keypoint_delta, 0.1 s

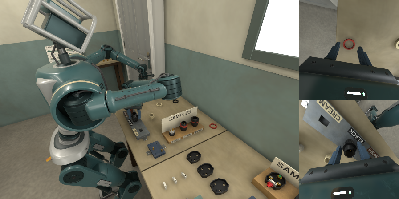R -133 547 692, 1 100 0, -99 1 15, 48. L -80 565 1012, 0 100 0, 38 0 -92, 54. Base. Camera 598, -4 53 85, 100 8 0

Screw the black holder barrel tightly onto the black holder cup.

R500500500497500531502499468 L500500500 B500500500
